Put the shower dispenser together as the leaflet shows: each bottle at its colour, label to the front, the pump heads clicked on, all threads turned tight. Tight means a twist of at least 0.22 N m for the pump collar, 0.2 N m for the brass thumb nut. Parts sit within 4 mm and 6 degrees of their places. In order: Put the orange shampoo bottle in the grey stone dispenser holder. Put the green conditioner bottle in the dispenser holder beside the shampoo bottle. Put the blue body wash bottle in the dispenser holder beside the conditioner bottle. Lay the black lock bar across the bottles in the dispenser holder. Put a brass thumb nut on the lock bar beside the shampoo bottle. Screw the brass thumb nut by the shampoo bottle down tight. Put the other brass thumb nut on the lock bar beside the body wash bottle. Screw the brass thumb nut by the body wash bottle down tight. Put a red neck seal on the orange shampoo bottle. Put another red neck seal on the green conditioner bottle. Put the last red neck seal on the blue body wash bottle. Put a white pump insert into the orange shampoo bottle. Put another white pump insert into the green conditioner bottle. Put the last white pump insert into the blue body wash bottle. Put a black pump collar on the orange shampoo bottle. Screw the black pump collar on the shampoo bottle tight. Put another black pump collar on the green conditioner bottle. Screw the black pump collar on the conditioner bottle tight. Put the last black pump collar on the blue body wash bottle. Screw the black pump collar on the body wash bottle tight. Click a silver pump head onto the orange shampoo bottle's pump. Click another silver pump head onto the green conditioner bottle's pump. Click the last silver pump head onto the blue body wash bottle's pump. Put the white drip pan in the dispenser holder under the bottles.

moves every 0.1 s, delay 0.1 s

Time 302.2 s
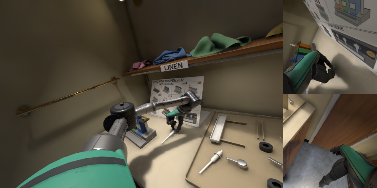C516 R592586208500600500592500540096t515488623i521606624m504606625r487607622l472604602e554583127 L521605388471594482552500415004t515467624i516440626m507456574r490459566l479461559e469545346 E567509

Lt500496500
Lt500499499i500502499
Lt500495498i500506498m500500498r500500499l500500499
Lt501490497i501510496m500500497r500500497l500500497
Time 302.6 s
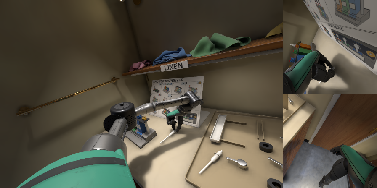C516 R592586208500600500592500540096t515488623i521606624m504606625r487607622l472604602e554583127 L521605388471594482552500415003t515467624i516442625m507456574r490459566l479461559e469545346 E567509

Lt501489497i502511496m500500497
Lt501489497m500500497r500500497l501500497
Lm500500497r500500497l501499498
Lm500500497l501499498
